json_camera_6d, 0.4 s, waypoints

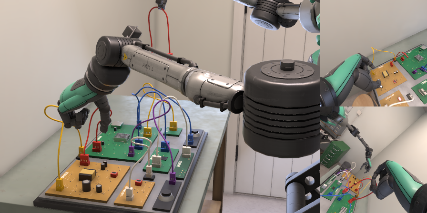R -4 -242 1165, -24 96 -12, -16 -16 -97, 0, tips 17 40 108, 19 53 109, 7 45 63, -11 43 56, -22 42 51. L -141 38 941, 10 77 63, 95 11 -29, 26, tips 15 -18 124, 15 -75 126, 6 -44 74, -10 -40 66, -22 -39 60. Base. Camera 514, 0 -95 -32
{"right": {"position": [-0.004, -0.242, 1.165], "rotation": [0.958, 0.215, -0.191, -0.158, -0.159, -0.975], "gripper": 0.000, "thumb": [0.017, 0.040, 0.108], "index": [0.019, 0.053, 0.109], "middle": [0.007, 0.045, 0.063], "ring": [-0.011, 0.043, 0.056], "little": [-0.022, 0.042, 0.051]}, "left": {"position": [-0.141, 0.038, 0.941], "rotation": [0.295, -0.631, 0.717, 0.950, 0.112, -0.292], "gripper": 0.026, "thumb": [0.015, -0.018, 0.124], "index": [0.015, -0.075, 0.126], "middle": [0.006, -0.044, 0.074], "ring": [-0.010, -0.040, 0.066], "little": [-0.022, -0.039, 0.060]}, "base": [0.000, 0.000, 0.000]}

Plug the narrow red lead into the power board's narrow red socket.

{"right": {"position": [-0.079, -0.191, 1.027], "rotation": [0.957, 0.222, -0.188, -0.153, -0.167, -0.974], "gripper": 0.000, "thumb": [0.019, 0.050, 0.102], "index": [0.020, 0.045, 0.104], "middle": [0.007, 0.045, 0.063], "ring": [-0.011, 0.042, 0.056], "little": [-0.022, 0.042, 0.051]}, "left": {"position": [-0.152, 0.025, 0.965], "rotation": [0.355, -0.623, 0.696, 0.926, 0.132, -0.355], "gripper": 0.026, "thumb": [0.015, -0.018, 0.124], "index": [0.015, -0.075, 0.126], "middle": [0.005, -0.043, 0.074], "ring": [-0.011, -0.040, 0.066], "little": [-0.021, -0.039, 0.059]}, "base": [0.000, 0.000, 0.000]}
